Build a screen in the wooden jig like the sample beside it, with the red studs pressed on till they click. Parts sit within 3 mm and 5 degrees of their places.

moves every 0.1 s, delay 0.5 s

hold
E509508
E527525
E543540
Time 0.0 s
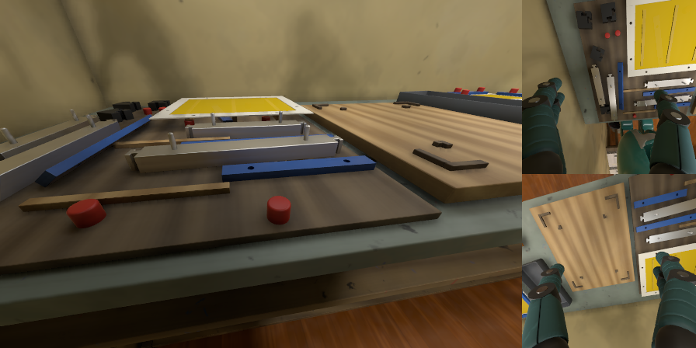C531 R561461320500600500400500501126t500425646i512574647m488574647e617417271 L437462338500600499600500499126t500575645i512426647m488426647e487421286 E501531

E543541
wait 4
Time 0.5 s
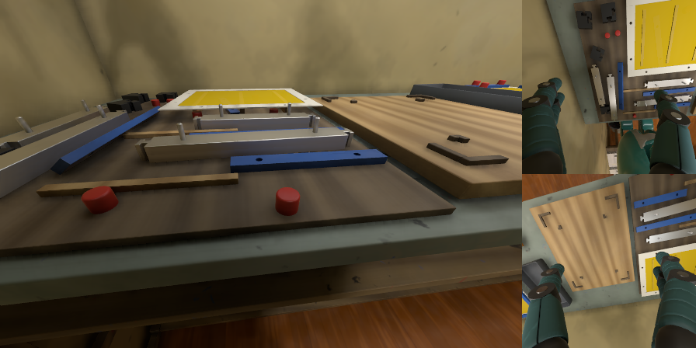C534 R567460317500600500400500507126t500425646i512574647m488574647e619416265 L443460342500600499600500493126t500575645i512426647m488426647e491419287 E504534

hold
hold
hold
R500501500 L500501500
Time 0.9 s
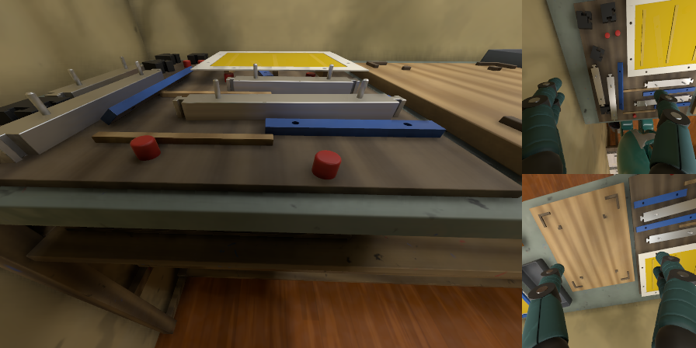C540 R577457310500600500402500519126t500425646i512574647m488574647e623413252 L458458350500600499598500481126t500575645i512426647m488426647e499416290 E511541

hold
Re500495499 Le501497500
R500501500e500491498 L500501500e501494500
Re500488498 Le502492499
Re500488499 Le502493500
R500501501e500485498 L500501501e501490499
Re499483498 L500503501e501489499
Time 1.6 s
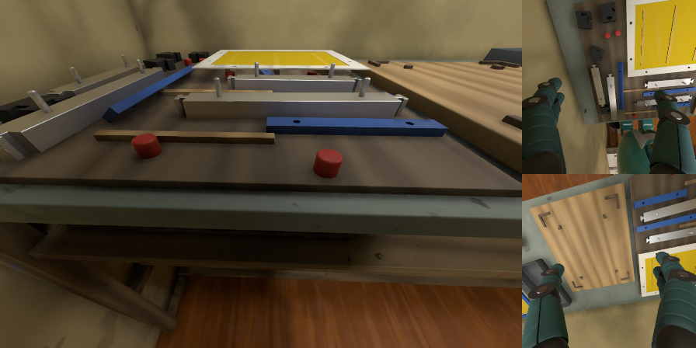C541 R578457310500600500402500520126t500425646i512574647m488574647e623414252 L459458351500600499598500481126t500575645i512426647m488426647e499417290 E511541

Re498480497 Le500488498
Re497480497 Le499488498
R500502500e497482498 Le498490498
R500501501e496481498 Le497489497
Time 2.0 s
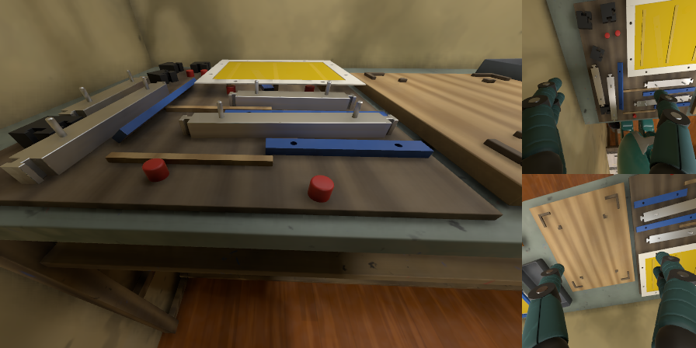C541 R578464309500600500402500520126t500425646i512574647m488574647e623416250 L458465350500600499598500481126t500575645i512426647m488426647e499420289 E511541

Re494478497 Le495486496
Re492478497 Le493486495
R499501500e491480497 L500501500e491488495
R499499500e491483496 Le491490495
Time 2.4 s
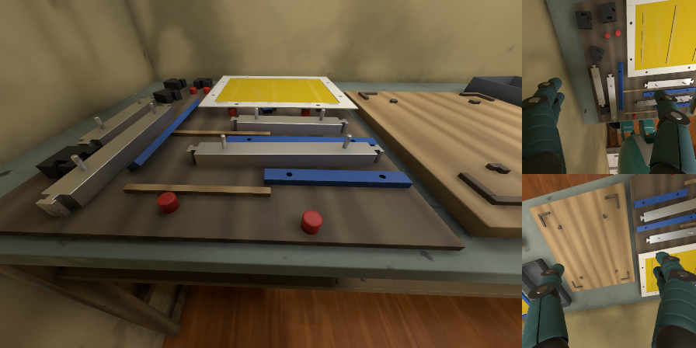C541 R577474307500600500402500520126t500425646i512574647m488574647e622418247 L458475349500600499598500481126t500575645i512426647m488426647e499425287 E511541

R500500500e492488497 L500500500e492492495
R501501500e494492497 Le493495496
R500498500e495493497 L501497500
R500498499e497495497
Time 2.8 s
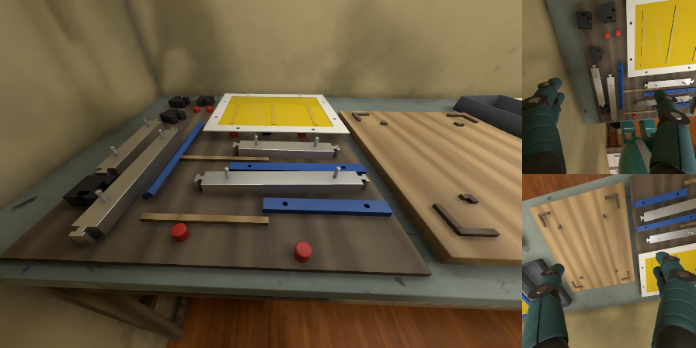C541 R577487306500600500402500520126t500425646i512574647m488574647e619421245 L458488347500600499598500481126t500575645i512426647m488426647e497432284 E511541

hold
hold
hold
hold
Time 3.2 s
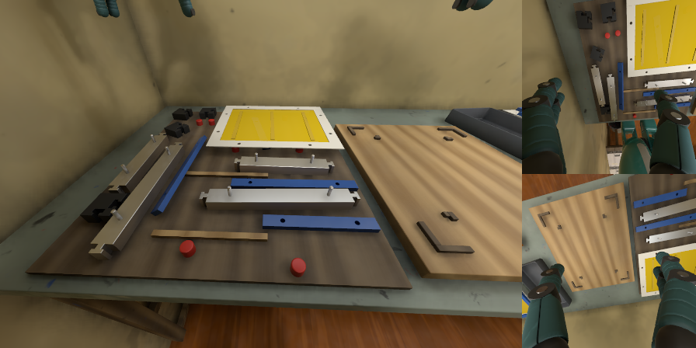C541 R577495306500600500402500520126t500425646i512574647m488574647e616424243 L458496347500600499598500481126t500575645i512426647m488426647e493437281 E511541

L500496502501499500500
L501494506503497500500e501503501
L503491509504496500500e502507501
L506489512505495500500e502509501
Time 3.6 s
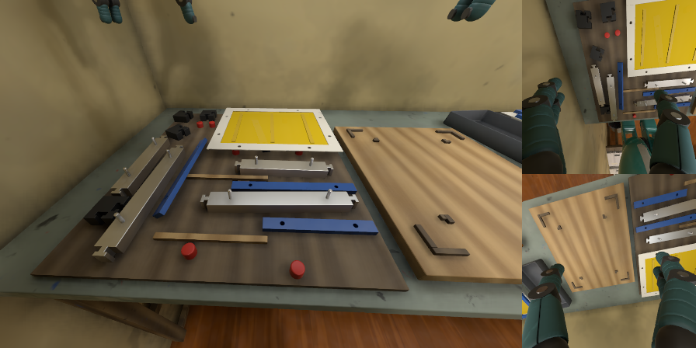C541 R577497306500600499402500520126t500425646i512574647m488574647e615424243 L458497347500600499598500481126t500575645i512426647m488426647e492438280 E511541

L508486515507494500500e502510501
L513480519509494500500e503510500
L521473521510494500500e503509499
R504502501 L503500501500500500500 B500500500
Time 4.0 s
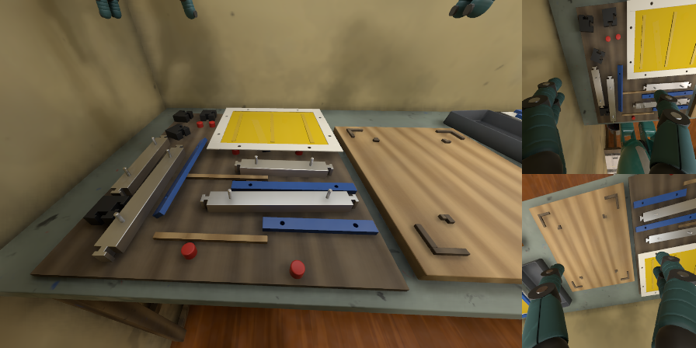C541 R577496306500600500402500520126t500425646i512574647m488574647e615424242 L458495349500600502599501484126t500575645i512426647m488426647e492438281 E511541

hold
hold
hold
hold
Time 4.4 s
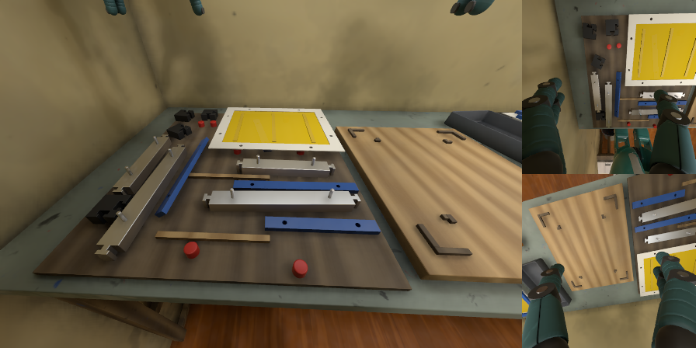C541 R577495306500600500402500520126t500425646i512574647m488574647e616423242 L460495352500600506600500490126t500575645i512426647m488426647e494442282 E511541

E501493
R501500500 E502471
E505438
E507406
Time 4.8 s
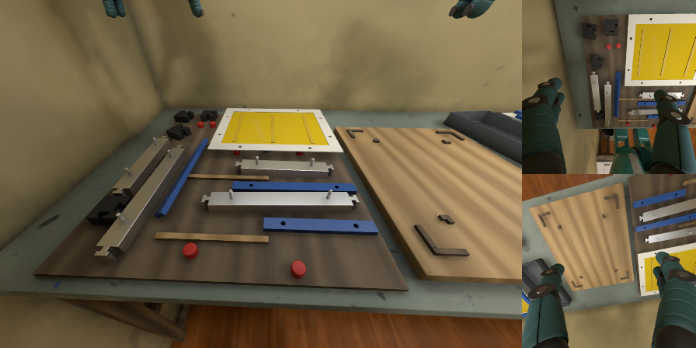C541 R577496306500600500402500520126t500425646i512574647m488574647e615424242 L459495352500600506600500491126t500575645i512426647m488426647e493443282 E511541

E508385
E508381
E507396
E505427
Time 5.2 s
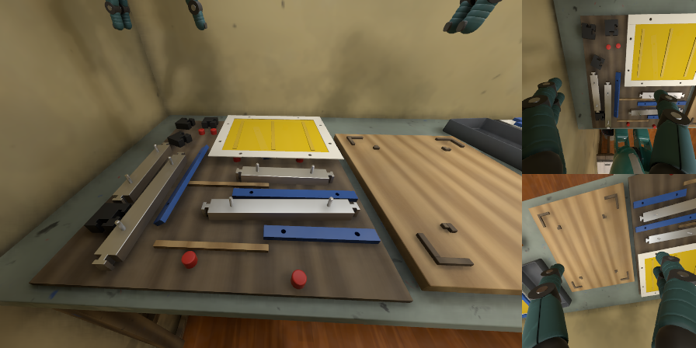C537 R577498305500600500402500520126t500425646i512574647m488574647e615425241 L460497352500600505599500490126t500575645i512426647m488426647e493444281 E512538

hold
hold
hold
hold
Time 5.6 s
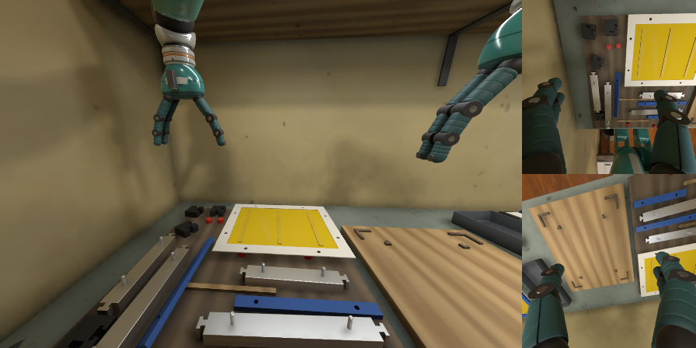C510 R580509301500600500403500523126t500425646i512574647m488574647e616437236 L464508351500600505599500487126t500575645i512426647m488426647e495456280 E514511

hold
hold
hold
E499510
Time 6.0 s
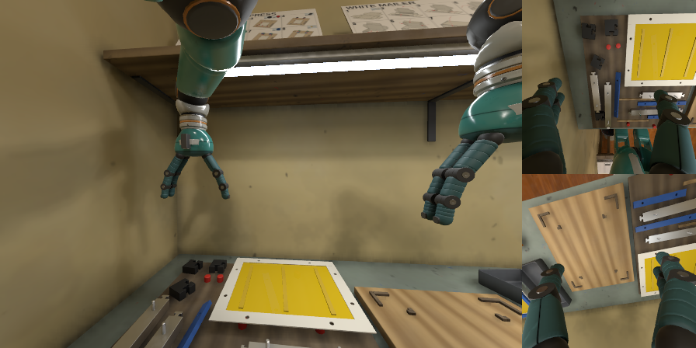C499 R581514300500600500403500524126t500425646i512574647m488574647e616441235 L466513352500600505599500485126t500575645i512426647m488426647e495461281 E514500

E497535
E495568
E493599
E492617
E492618
E494599
E496566
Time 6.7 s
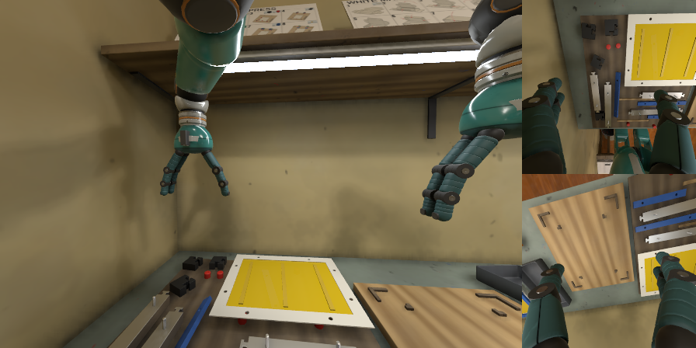C502 R580513300500600500403500524126t500425646i512574647m488574647e616440236 L465512352500600505599500486126t500575645i512426647m488426647e495460280 E514502

hold
hold
hold
hold
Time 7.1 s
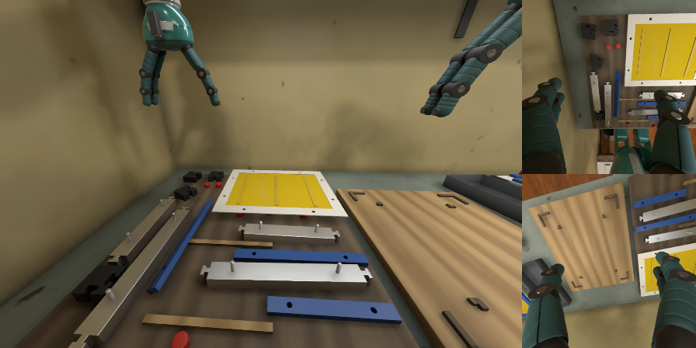C527 R578501303500600500402500521126t500425646i512574647m488574647e615429239 L461501351500600505599500489126t500575645i512426647m488426647e493448280 E512528

hold
hold
L500501500t500497500i500503500m500503500
L500505500t500489500i500511500m500511500
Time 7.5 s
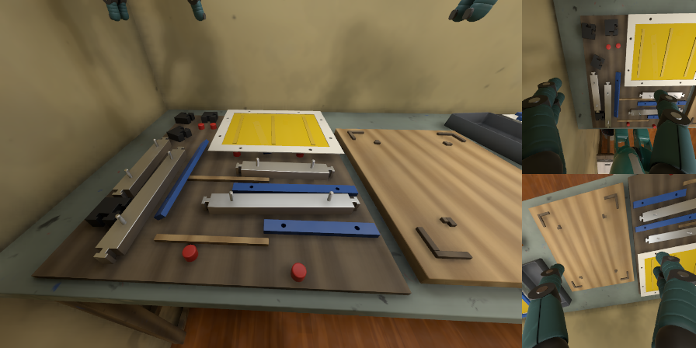C540 R577496305500600500402500520126t500425646i512574647m488574647e615424242 L460495352500600505599500490126t500575645i512426647m488426647e493443282 E512541

L501515500t500488500i500512500m500512500
R500501500 L503524500t500490500i500511500m500511500
R500501501 L508529502501500500500t500492500i500511500m500511500
R500501500 L514531503502501500500t500494500i500511500m500511500
R500501500 L520532505503502499500t500494500i500511500m500511500e510514495
R500501500 L524532506504502498500t500494500i500511500m500511500
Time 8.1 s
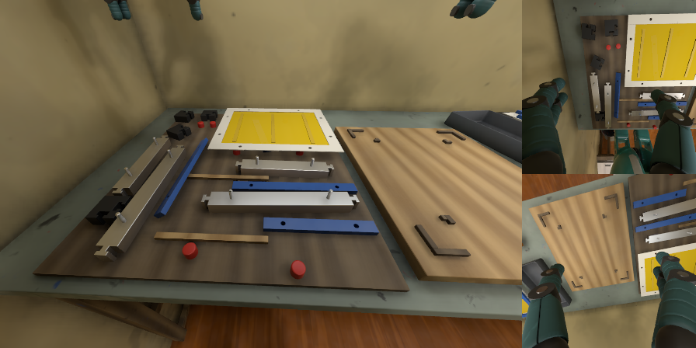C541 R577496305500600500402500520126t500425646i512574647m488574647e615424242 L460497352500600506599501490118t500568646i512433647m488433647e493443282 E512541

R500502500 L525532506504502498500t500493500i500511500m500511500
R500502500 L525531506504502499500t500492500i500511500m500511500
R500503500 L525531506504503499500t500492500i500505500m500505500
R500504500 L523529505504502499500t500491500i500505500m500505500
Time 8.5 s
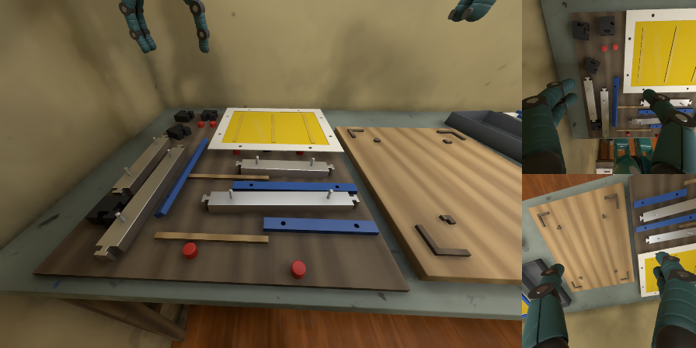C541 R577497305500600500402500520126t500425646i512574647m488574647e615424242 L464510353500600507599501489094t500558646i512447647m488447647e495450281 E512541

R500504500 L519524504503502499500t500491500i500504500m500504500
R500504500 L514518504t500491500
R500504500 L508510502501501499500t500495499i500508499m500508499
R501505499500498500500t500504500i500496500m500496500 L504504501i500501500m500501500
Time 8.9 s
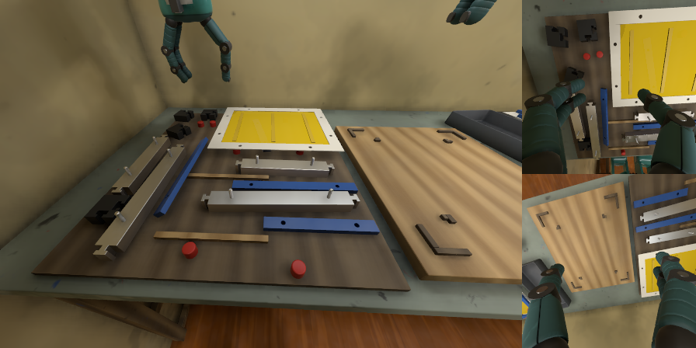C541 R577498305500600500402500520126t500425646i512574647m488574647e615424243 L475523356502599512599499486073t500549646i512460647m488460647e499457279 E512541

R504505495500491500500t500512500i500488500m500488500 Lt500499500
R509505491500483500500 L500501500
R514505487500474500500t500510499i500490499m500490499
R518506484500467500500t500507499i500490499m500490499
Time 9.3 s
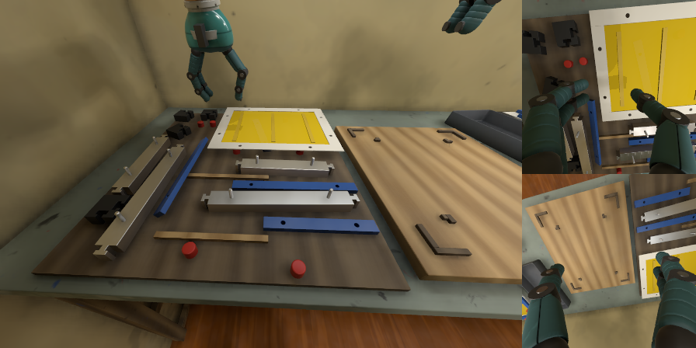C541 R577499305500600500402500520126t500425646i512574647m488574647e615425243 L482533358504599516599499483059t500539646i512464647m488464647e501463277 E512541

R519506482500463500500t500506500i500489500m500489500
R520505482500461500500t500506500i500488500m500488500
R520505481500461500500t500506500i500487500m500487500e514504478
R520506481500462500500t500507500i500488500m500488500
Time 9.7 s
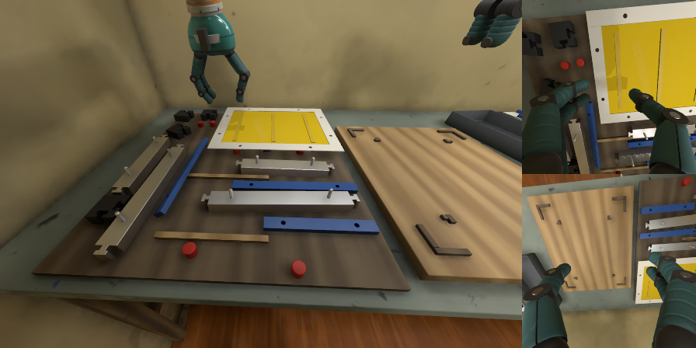C541 R580502303500600500400500502109t500436646i512562647m488562647e618426241 L483534358505599516598498483056t500538646i512465647m488465647e501464277 E512541

R519505482500462500500t500508500i500495500m500495500
R519506482499461500500t500509500i500495500m500495500
R519505482500461500500t500509500
R520505481500461500500t500504500i500499500m500499500
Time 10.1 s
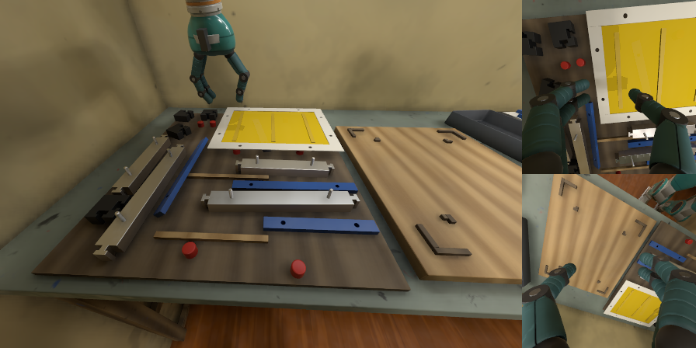C541 R588504295500600500414500449088t500444646i512549647m488549647e625430233 L483534358505599516598498483056t500537646i512465647m488465647e501464277 E512541

R520505481500461500500t500505500i500493500m500493500
R519505481500461500500t500503500i500499500m500499500
R519505481500462500500t500507500i500495500m500495500
R519505482500462500500t500502500i500502500m500502500e505501477
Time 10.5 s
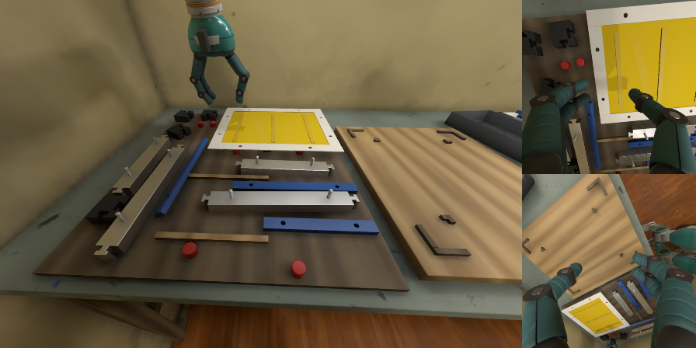C541 R596507287499600500455499411070t500453645i512540646m488540646e630432224 L483534358505599516598498483056t500537646i512465647m488465647e501464277 E512541

R520504482500461500500t500501500
R520503482500461500500i500502500m500502500
R519504481499461500500
R519504481500462500500
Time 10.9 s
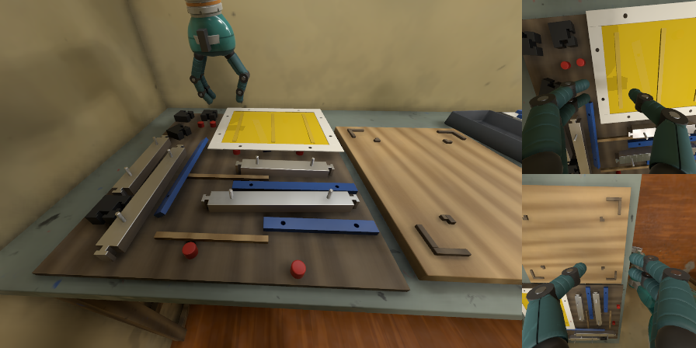C541 R605509279499600500510500401060t500459646i512537647m488537647e635435213 L483534358505599516598498483056t500537646i512465647m488465647e501464277 E512541

R519503482500463500500
R518502483500465500500
R514502487500471500500
R510502490500478500500
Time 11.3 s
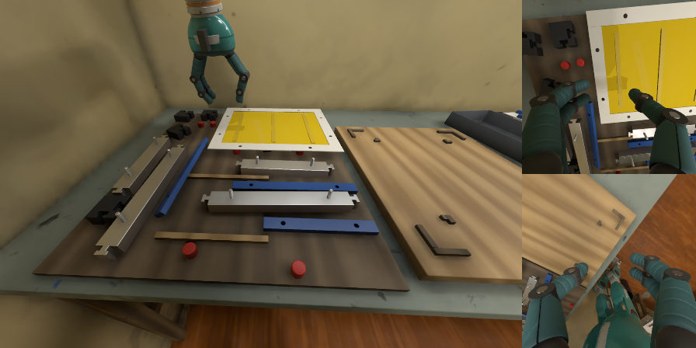C541 R613511271499600499562500422059t500461646i512538647m488538647e637436203 L483534358505599516598498483056t500537646i512465647m488465647e501464277 E512541

R506501494500486500500
R503500497500493500500
R501500499
hold
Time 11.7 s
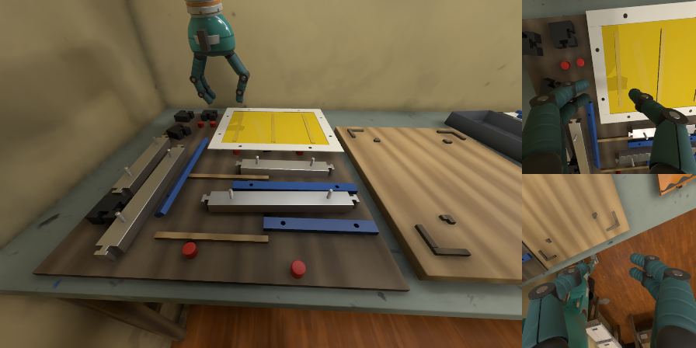C541 R621512263499600499593500464059t500461646i512538647m488538647e637438193 L483534358505599516598498483056t500537646i512465647m488465647e501464277 E512541

hold
hold
Le502512498
Le502523497
